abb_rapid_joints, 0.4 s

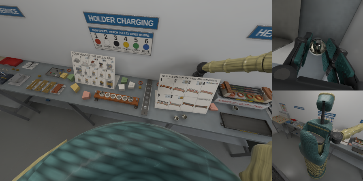R joints 108 36 33 87 -67 -47 -58, 803 -345 893, -1 -1 -100, 100 3 -1, 33. Torso joints 797. Base. Camera 121 16 1635, 57 14 -81, 23 -97 0
MoveAbsJ [107.5,36.3,32.8,86.7,-67.1,-47.3,-58.1], vmax, fine, tool0;
g_MoveTo 33.3;
Set_torso [796.9];
Set_base [0.0,0.0,0.0];

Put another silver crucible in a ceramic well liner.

MoveAbsJ [109.4,36.5,32.5,87.9,-66.7,-48.1,-57.9], vmax, fine, tool0;
g_MoveTo 29.6;
Set_base [0.1,0.0,0.0];
